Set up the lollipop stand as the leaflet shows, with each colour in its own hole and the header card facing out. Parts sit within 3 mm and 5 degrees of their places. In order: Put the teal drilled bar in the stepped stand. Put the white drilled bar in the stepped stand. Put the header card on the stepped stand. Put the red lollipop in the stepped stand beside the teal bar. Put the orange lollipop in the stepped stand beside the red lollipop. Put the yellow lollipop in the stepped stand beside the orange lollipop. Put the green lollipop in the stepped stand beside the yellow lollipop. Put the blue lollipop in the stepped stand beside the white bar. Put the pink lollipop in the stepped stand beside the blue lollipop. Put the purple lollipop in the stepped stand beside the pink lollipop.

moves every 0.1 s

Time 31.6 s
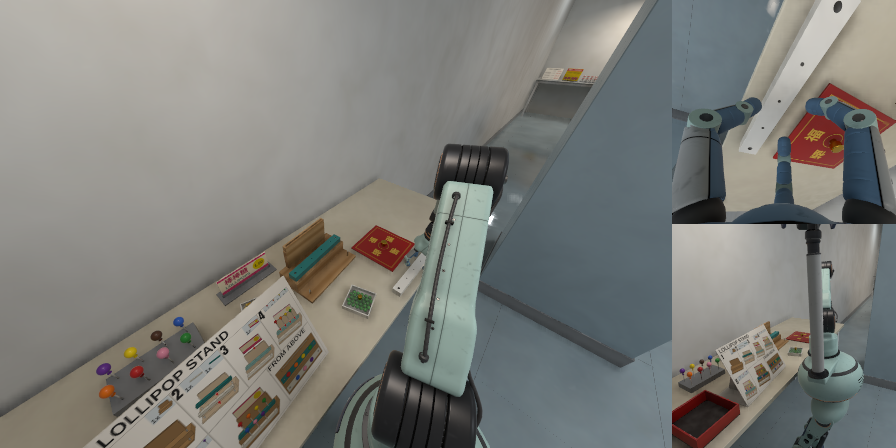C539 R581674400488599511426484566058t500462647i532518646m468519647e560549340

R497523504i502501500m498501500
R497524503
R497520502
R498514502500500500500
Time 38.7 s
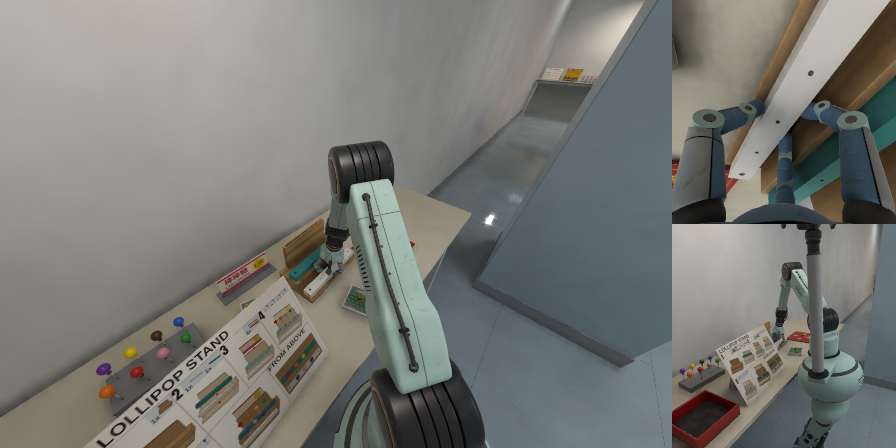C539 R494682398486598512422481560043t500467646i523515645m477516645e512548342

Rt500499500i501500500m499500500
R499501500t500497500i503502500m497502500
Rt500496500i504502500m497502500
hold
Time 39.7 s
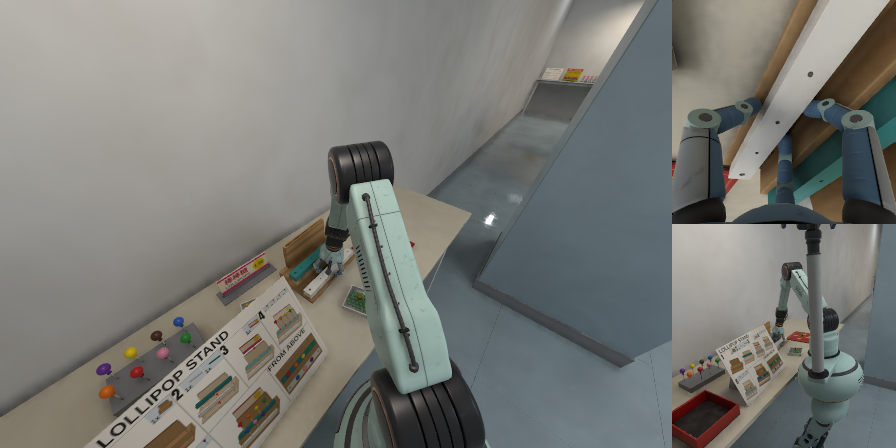C539 R494681398486598512422481560053t500462647i528517645m473518646e512548342

R499474499t500501499
R492461498499501500500t500502500
R484455497498501499500t500501501i503501501m497501501
R478452497498501498500i503500501
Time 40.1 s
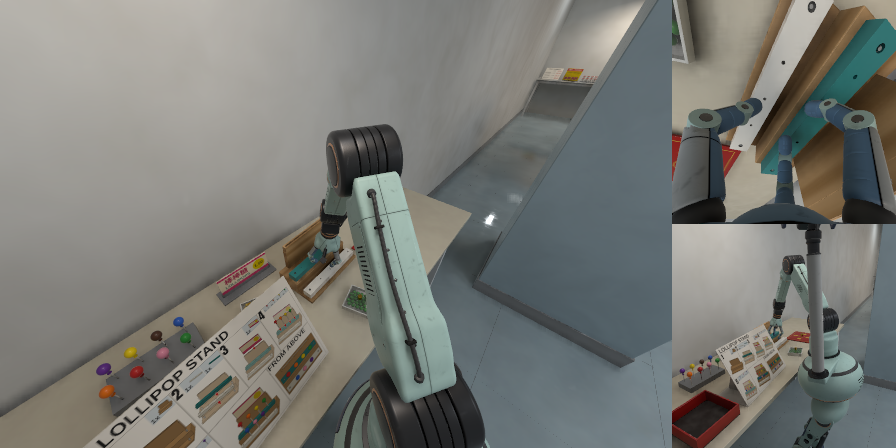C539 R489664397487598511422483561055t500463647i529519646m471519646e512539334

R475453498498501497500m497500501
R471455497497502497500i502500500m498500500
R466459497497502498500i501500500m498500500
R460467496497501498500
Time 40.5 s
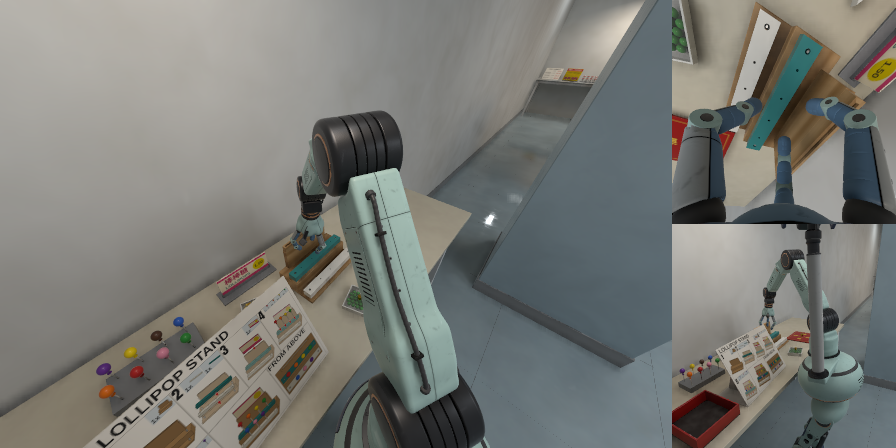C539 R475644395491599508423488563057t500463647i531519646m469519647e508533325

R454475496497501498500
R450484495497502498500
R447491495498502498500
R446494495498501498500
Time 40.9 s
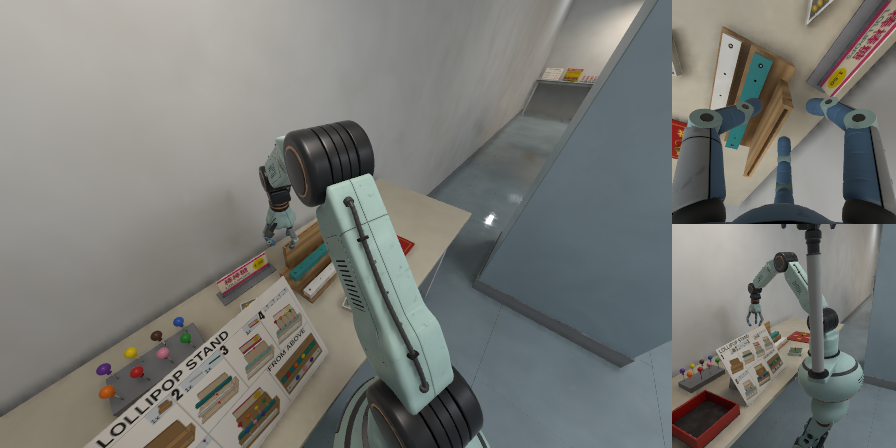C539 R453638393495600504425493566057t500463647i531519646m468519647e499536324

R446496494498501498500
R447500495498501498500
R446504495498502499500
R449513495498502499500
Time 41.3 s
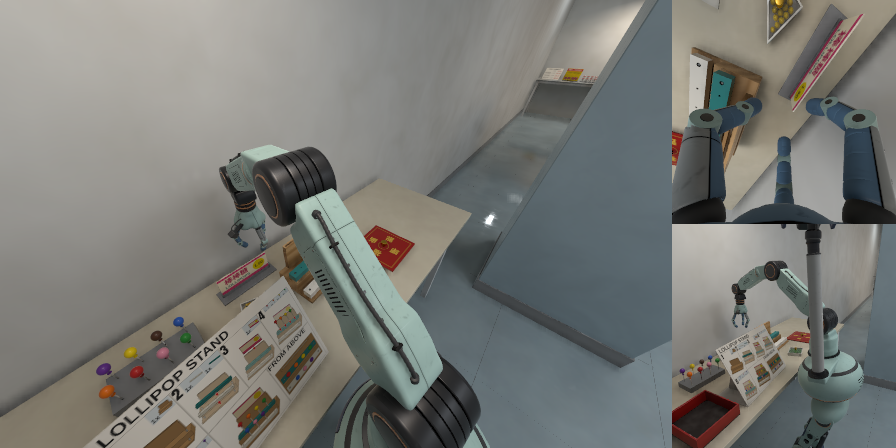C539 R433638390498600502426498567057t500463647i531519646m468519647e486546326

R453523495498501498500
R459531496498501498500
R466534497498501499500
R479532498
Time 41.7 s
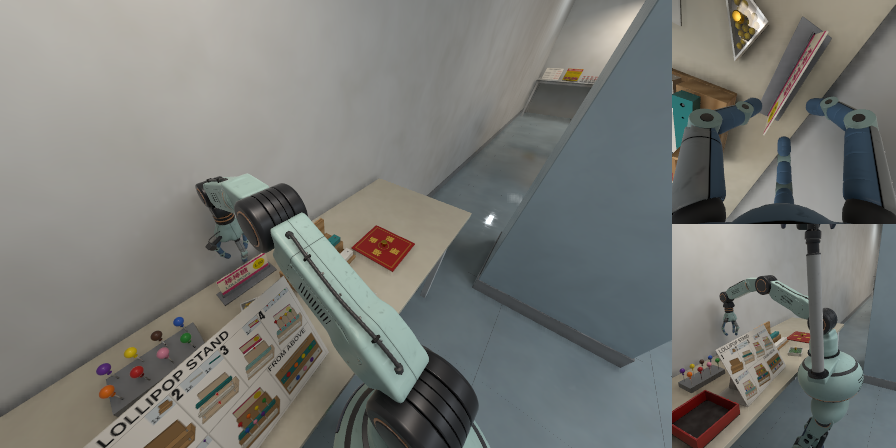C539 R413652388502600498427503569057t500463647i531519646m468519647e473564330

R490527498
R498515499
hold
hold
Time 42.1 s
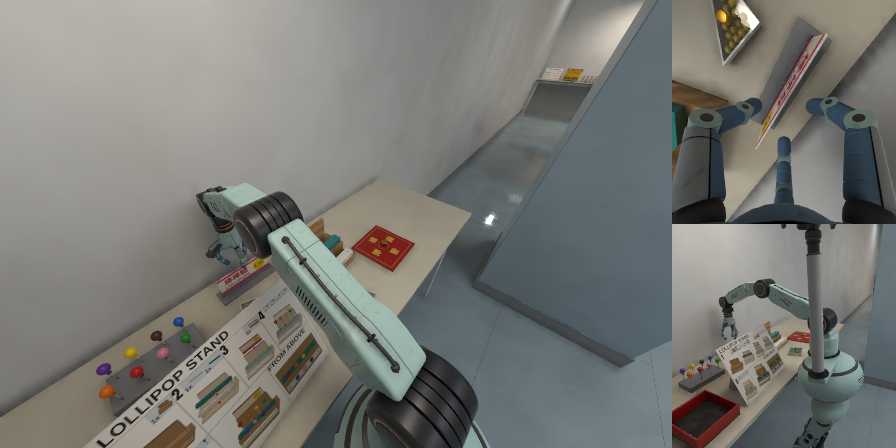C539 R412657388502600498427502569057t500463647i531519646m468519647e471569331

hold
R501509501t500505500i497498500m504497500
R502518502500499499500t500512500i491494500m510494500
R501524502i491494500m510494500
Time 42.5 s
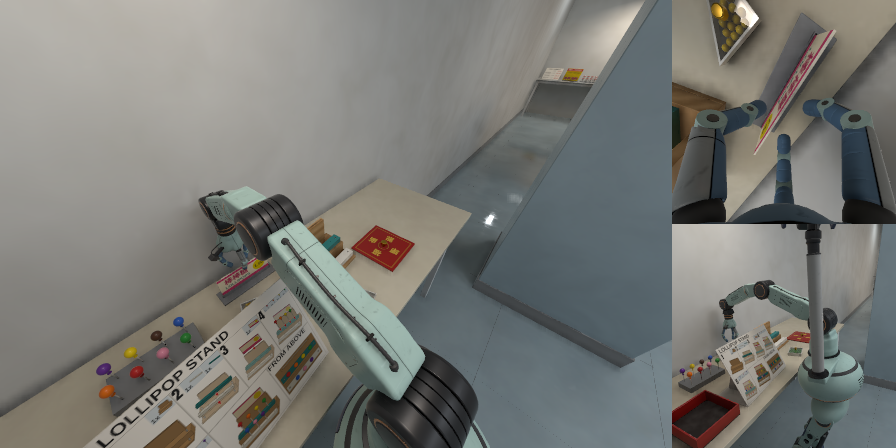C539 R412663388502600498427503568044t500471647i526515646m474515647e470571332

R501524501t500503499i497498499m504498499
R501520500t500507498i492495498m508495497
R501514499t500502500i499500500m502499500
R500508499t500505499i496498499m505497499
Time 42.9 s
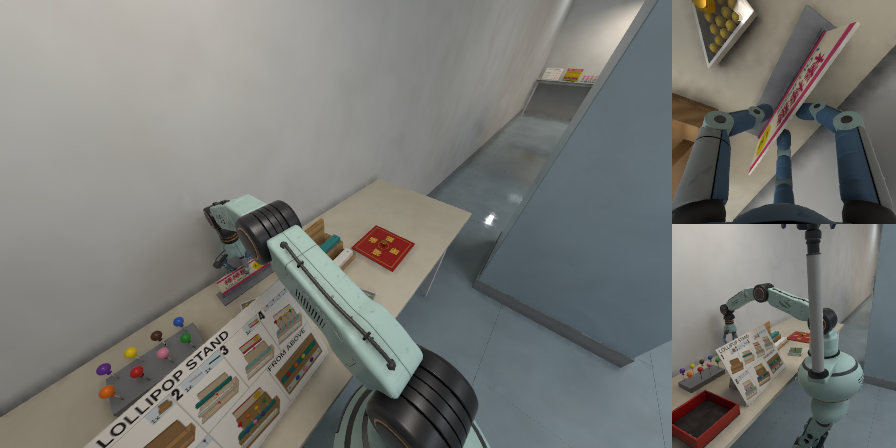C539 R413670388502600498427503568031t500477646i521512645m480511646e469575333

Rt500498501i501500502m498501502
Ri500500501
Rt500498501m498501501
Rt500504500i496498500m504498500
Rt500505500
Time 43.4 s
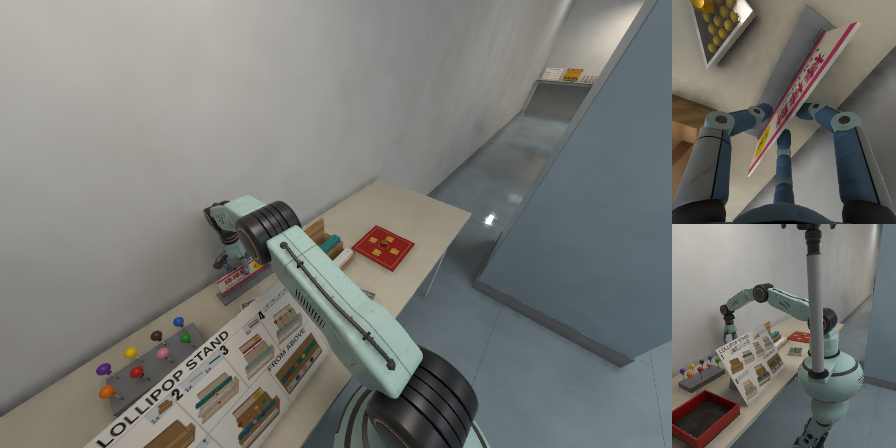C539 R413671388502600498427503568028t500478647i519511647m481511647e469576333

Rt500505500i496498500m505497500
Rt500505500i496498500m505497500
Rt500505500i496498500m505497500
Rt500505500i496497500m505497500
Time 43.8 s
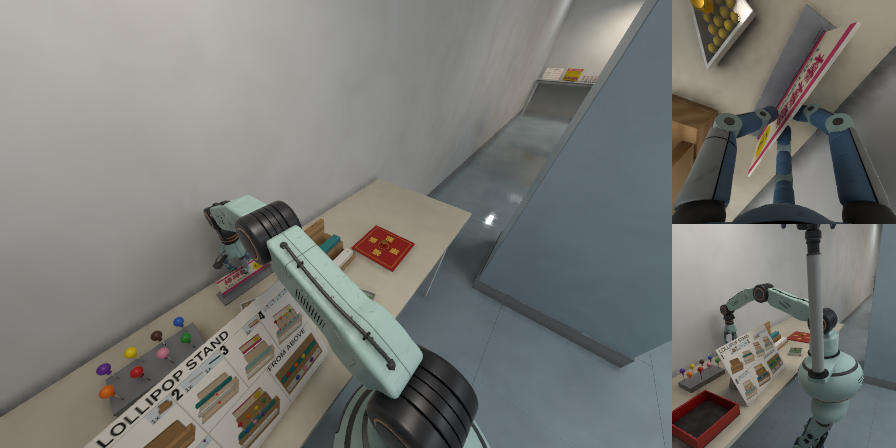C539 R413671388502600498427503568016t500484647i515509647m487508647e469576333

Rt500505500i496497500m505497500
Rt500505500i496497500m505497500
Rt500505500i495498500m505497500
Rt500501500i495498500m505497500
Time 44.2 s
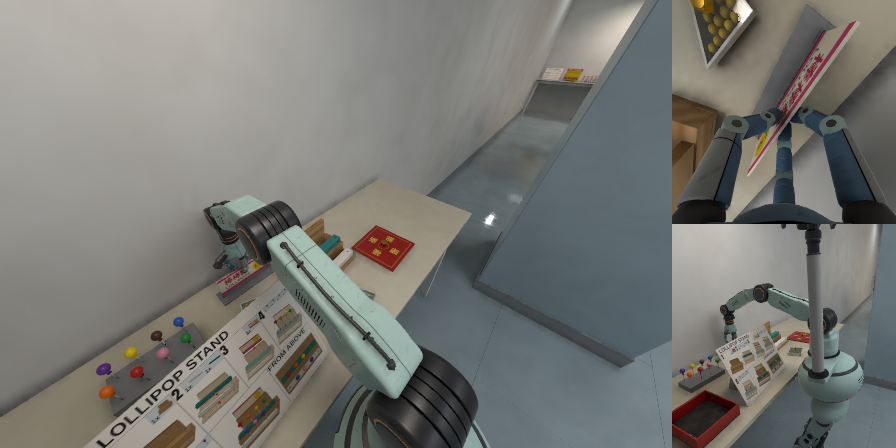C539 R413671388502600498427503568006t500489647i510506647m491506648e469576333

Ri495497500m506496499
Ri495497500
Rt500503499i498498499m503497498
Rt500508496i493496495m509494494
Rt500513494i487492491m515491490
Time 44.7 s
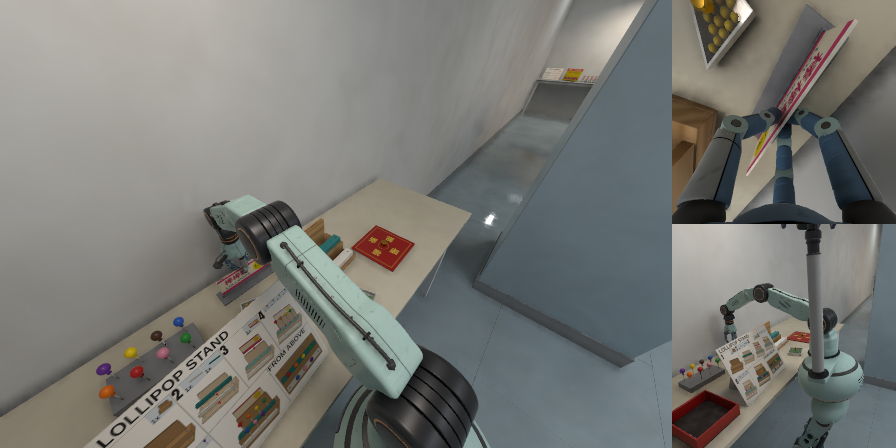C539 R413671388502600498427503568003t500488647i507504647m494504648e469576333

Rt500515492i484491488m518489487
hold
hold
hold
R500497500
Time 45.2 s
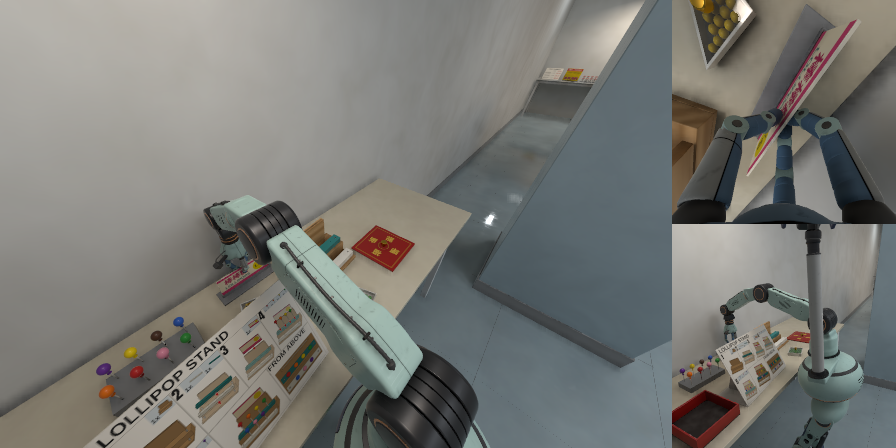C539 R413671388502600498427503568000t500490647i506504646m495504647e469576333

R500493500i485491490
R500485500
R502476501
R512469506
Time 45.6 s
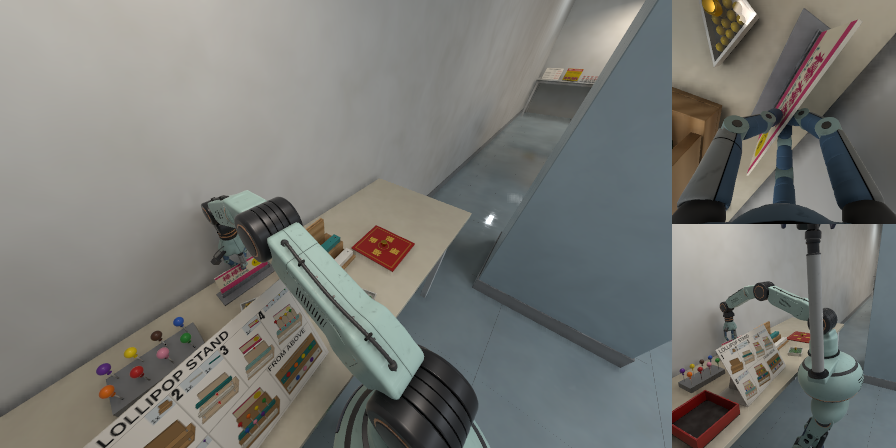C539 R413664388502600498427503568000t500490647i506504646m495504647e470572332

R523466511500499500500
R531469515500498499500
R536474518
R538474519500498499500
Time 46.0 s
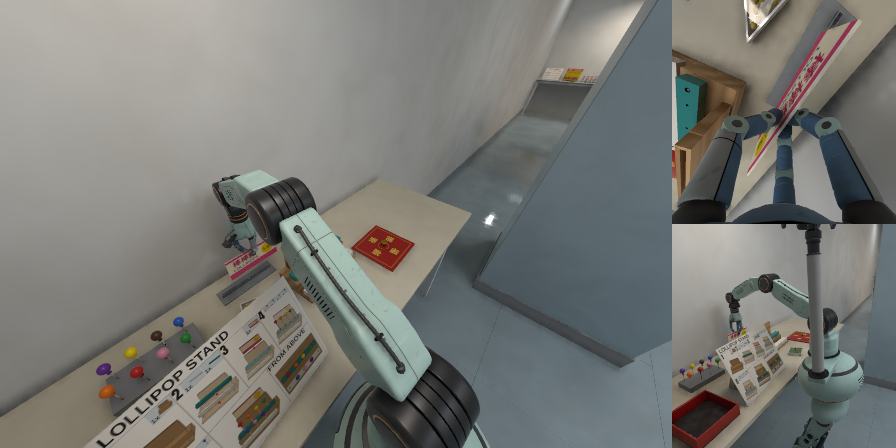C539 R426651395503600499425503567000t500490647i506504646m495504647e478561333

R537475518500498499500
R537475518501498498500
R538475519
R538474519501499499500
